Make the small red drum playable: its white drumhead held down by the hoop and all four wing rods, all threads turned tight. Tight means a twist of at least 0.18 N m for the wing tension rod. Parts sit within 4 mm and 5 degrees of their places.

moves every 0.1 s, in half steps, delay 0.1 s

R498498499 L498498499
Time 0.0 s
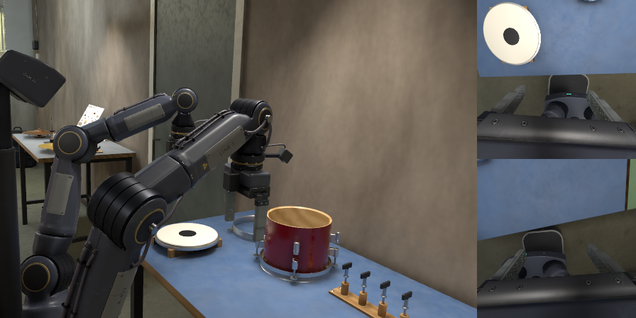C511 R508576455500600500549500413110e462550400 L465574534500600500549500413110e395549522

R498496499 L498496499
R498490499e500492500 L497490500e500492500
R497482500e500482500 L497482500e500482500
R497474500e500472500 L498474499e499472502
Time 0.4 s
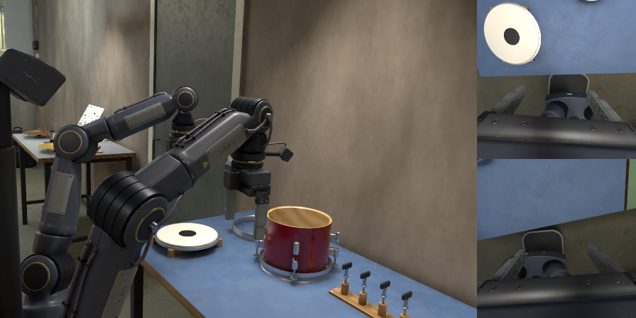C511 R508575454500600500549500413110e462549400 L465573534500600500549500413110e396548522

R498466499e500466500 L498466499e500466500
R498458499e500460500 L498458499e501460498
R498450499e502458501 L498450499e503458500
R498446499e503458505 L498446499e506456492
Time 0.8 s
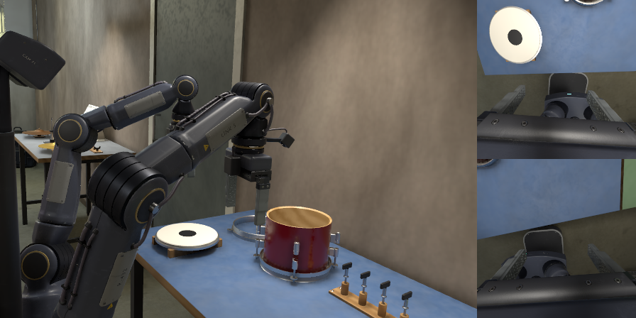C511 R508567455500600500549500413110e462542400 L465565534500600500549500413110e396541522

R498448499e502458504 L497448500e505456491
R497456500e500458500 L497456497e500458500
R497454500e500456500 L498454499e500456500
R498456499e500456500 L498456499e500456500
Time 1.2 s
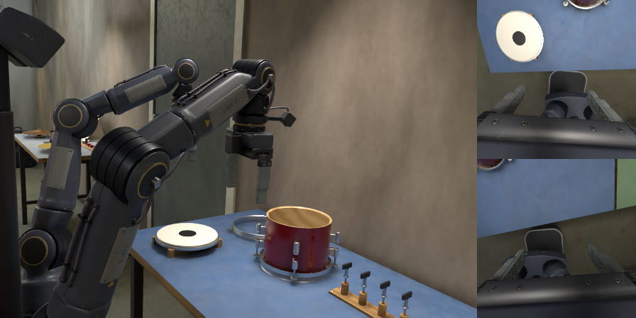C511 R508556455500600500549500413110e463533401 L465554534500600500549500413110e396531521

R498454499e500456500 L498456499e500456500
R498456499e500458500 L497456500e500458500
R498458499e500458500 L498456499e500458503
R497458497e500458500 L498458499e502460501
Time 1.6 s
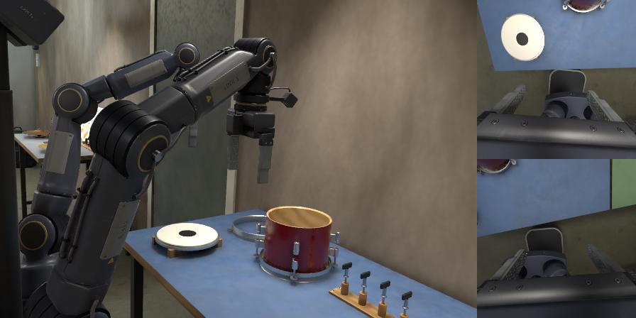C511 R508545455500600500549500413110e463521401 L465543534500600500549500413110e396519521

R497454500e499458502 L498454499e501458496
R497456500e500458500 L498456499e500458503
R498456499e500456500 L498456499e500458503
R498456499e502458501 L497456500e500456497
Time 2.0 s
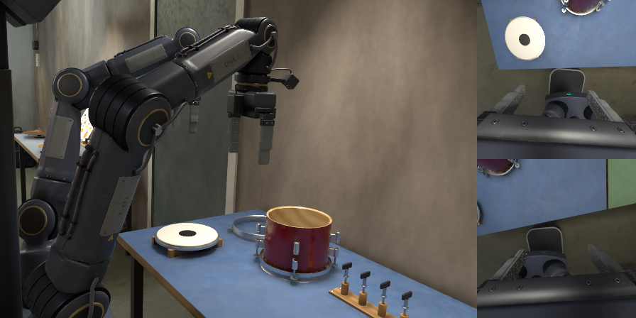C511 R508537455500600500549500413110e463514401 L465535534500600500549500413110e396512521

R497454500e500458503 L497454497e501458496
R498454499e500458500 L497454497e501456498
R497456497e501458498 L497456500e500458503
R497458497e500458500 L497458500e499460504
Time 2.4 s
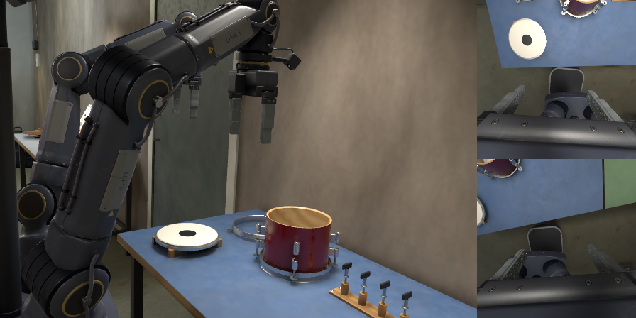C511 R508526455500600500549500413110e463502401 L465524534500600500549500413110e396500521

R497456500e500458500 L498456499e500458503
R497456500e502458501 L498456499e502458501
R498458499e500458500 L498456499e502458501
R498456499e500458500 L497456500e500458500
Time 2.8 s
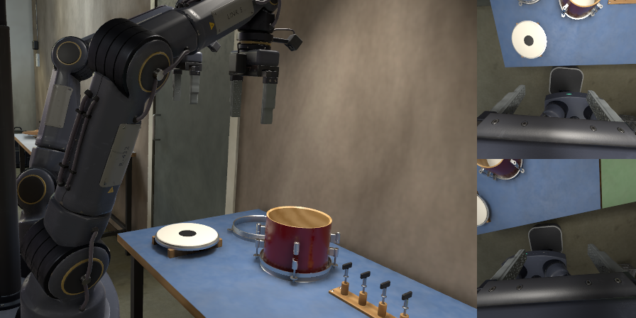C511 R508518455500600500549500413110e463495400 L465516534500600500549500413110e396493521

R498456499e500458500 L497458500e500458500
R498454499e502458501 L497454497e501458498
R496458499e500458500 L497458497e501460506
R497464497e497458497 L498464499e498460506
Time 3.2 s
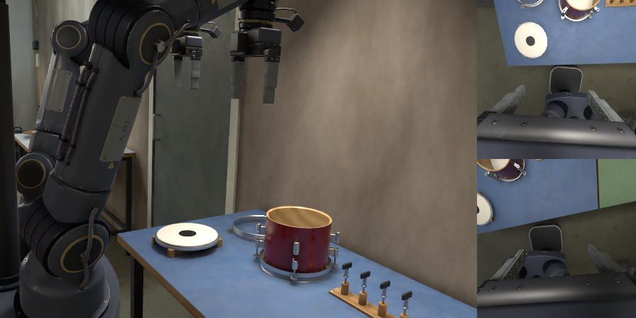C511 R508508455500600500549500413110e463485400 L465507534500600500549500413110e396484521

R498472499e497460495 L497472500e495462503
R498480499e500474497 L498480499e497474500
R496490499e500490500 L497490497e500490500
hold
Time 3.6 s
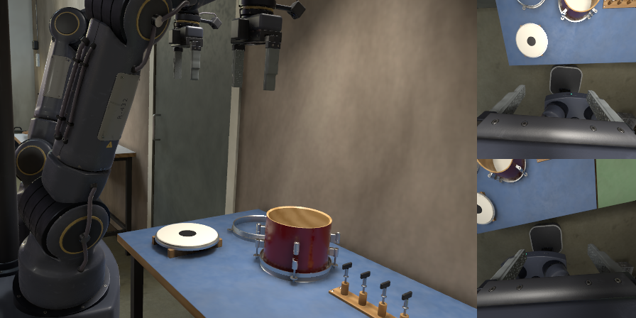C511 R508504454500600500549500413110e462477400 L465502534500600500549500413110e395476522

L497496500
hold
hold
hold
R498498499 B503501502
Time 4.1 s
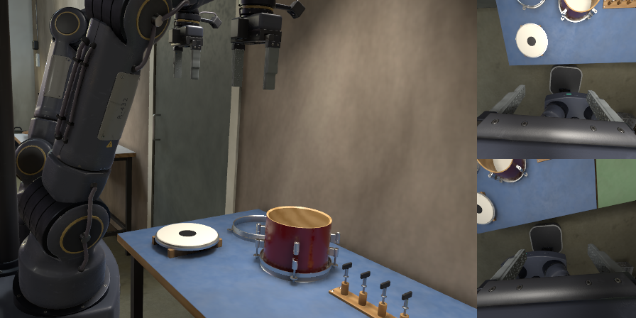C511 R508503455500600500549500413110e462477400 L465501534500600500549500413110e395476522

B512503506
B524505512
B536508518
B545511523
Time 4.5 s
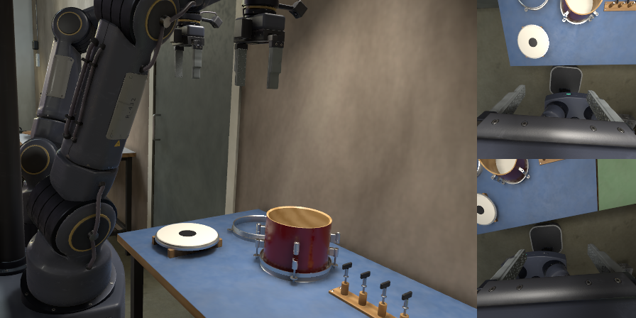C511 R511503459500600500550500414110e467477405 L467501538501600500550500414110e398476525

B554514528
B559515530
B562515532
B562515532
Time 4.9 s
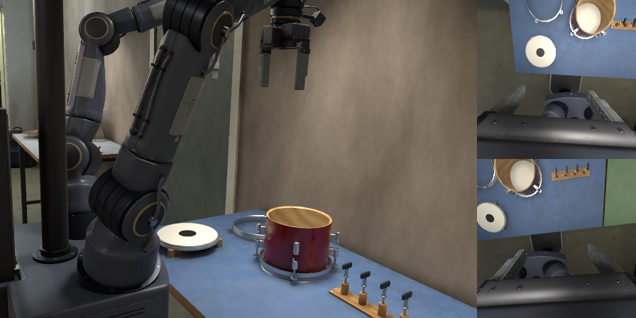C511 R529503489500600500558500418110e492477433 L478502564500600500558500419110e411476546

B562516532
B557515530
B549512526
B543510522
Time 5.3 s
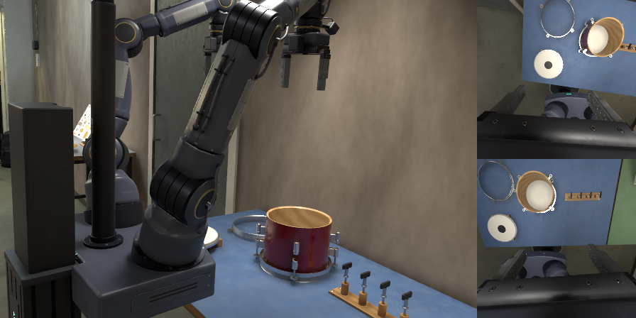C511 R543504520500600500565500424110e511477459 L486502589500600500565500424110e420476564

B531507516
B521505511
hold
hold
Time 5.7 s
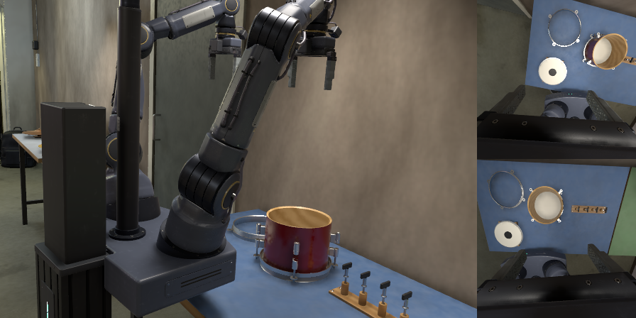C511 R549503534500600500568500427110e517477469 L488502601500600500569500427110e423476571

hold
hold
hold
hold
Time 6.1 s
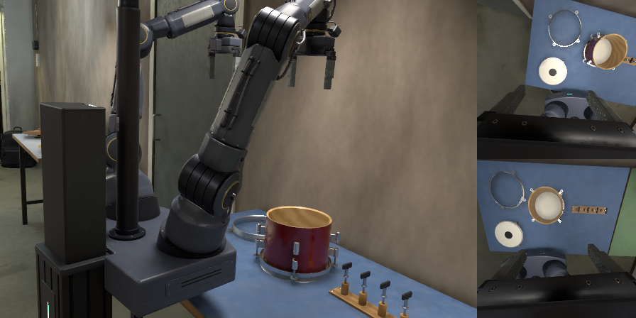C511 R549503534500600500568500427110e518477470 L488501601500600500569500427110e423476572

hold
hold
R484524505500492500500 L490524500500510500500
R468552511500482500460 L480554503500522500460
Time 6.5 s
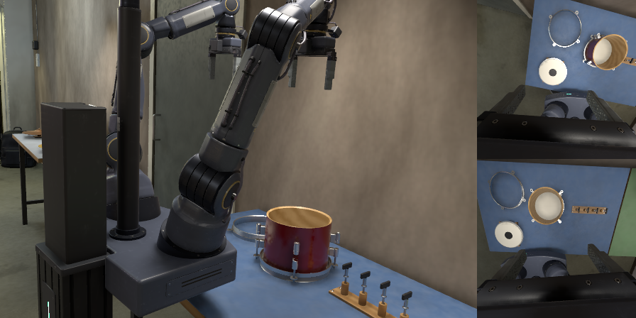C511 R549503534500600500568500427110e518477470 L488501601500600500569500427110e423476572

R456574515500474500460 L471574504500530500460
R450582517500470500460 L468582504500534500460
R450586517500470500500 L466588505500536500500
R449588518501468502460 L466590505499538498500
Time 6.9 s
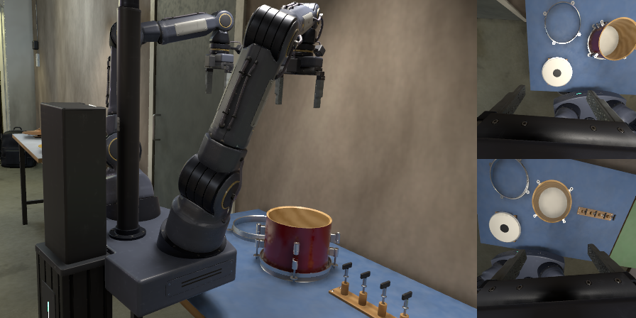C511 R539521538500600499582500443100e515477465 L482519602500600500549500413103e411476571

R449588518503468500460 L466588505499536498460
R449590518502468499473 L466590505500536500471
R449588518500468500500 L466590505502538499500
R449588518500470500500 L466590505502538499500
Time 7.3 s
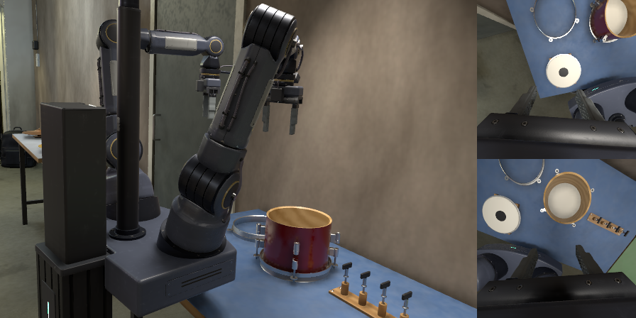C511 R530538541500600500592500461060e515476464 L476537603500600499527499404063e406476569

R449586518501470502500 L466588505500536500500
R447590516501468502500 L465590503500536500500
R450586517502468499500 L468588504500536500500
R447588516502470499500 L468588504500536500500
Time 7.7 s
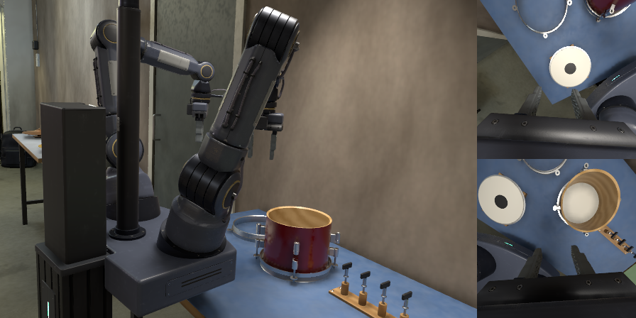C511 R519558546500600500599500484052e517477471 L469557605500600500499500400053e403477569

R449586518501470502500 L468588504500536500500
R449588518501468502500 L468588504502536499500
R450588517500468500500 L468588504502536499500
R449588515500470500500 L465590503500538500500
